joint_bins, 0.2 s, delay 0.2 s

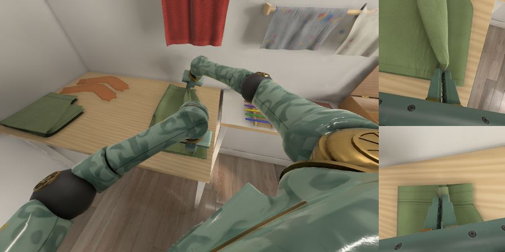R joints 85 40 -73 46 84 -60 63, 752 -434 845, 57 -6 -82, -53 -79 -30, 4. L joints 77 -19 -82 84 89 -114 87, 385 -210 850, 19 -19 -96, -73 -68 -1, 4. Torso joints 239. Base. Head -34 49. Camera 174 -44 1270, 54 -37 -75, -57 -82 0

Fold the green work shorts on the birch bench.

126 129 129 128 129 132 124 0 126 128 126 128 123 132 127 0 128 128 128 128 128 128
